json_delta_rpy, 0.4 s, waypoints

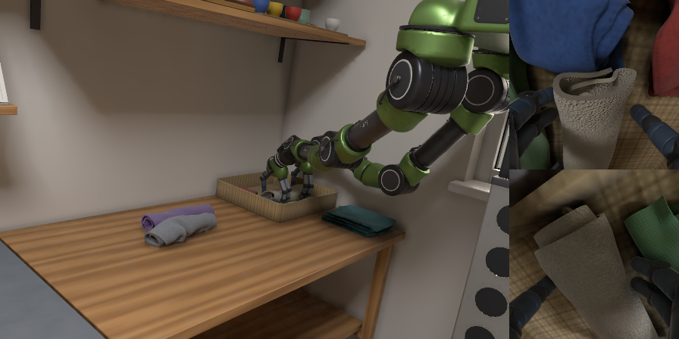R 729 -333 42, 14 0 -99, -92 38 -13, 76, tips 0 -47 146, 12 46 147, -12 46 147. L 729 -177 42, 14 -19 -97, 99 3 14, 76, tips 0 47 146, 12 -46 147, -12 -46 147. Base. Camera -291 1149 533, 63 -74 -23, -73 -67 13

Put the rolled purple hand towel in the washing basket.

{"right": {"position": {"x": -0.1, "y": -0.2, "z": 16.4}, "rotation": {"roll": -0.1, "pitch": -0.4, "yaw": 0.0}, "grip": 0.72, "thumb": {"thumb_x": 0.0, "thumb_y": -8.9, "thumb_z": 0.0}, "index": {"index_x": 0.0, "index_y": 8.0, "index_z": 0.0}, "middle": {"middle_x": 0.0, "middle_y": 7.9, "middle_z": 0.1}}, "left": {"position": {"x": 0.1, "y": 0.3, "z": 16.2}, "rotation": {"roll": -0.1, "pitch": -0.4, "yaw": 0.0}, "grip": 0.72, "thumb": {"thumb_x": 0.0, "thumb_y": 8.3, "thumb_z": 0.0}, "index": {"index_x": 0.0, "index_y": -8.0, "index_z": 0.0}, "middle": {"middle_x": 0.0, "middle_y": -8.0, "middle_z": 0.0}}, "base": {"forward": 0.0, "left": 0.1, "turn_left": 0.0}}
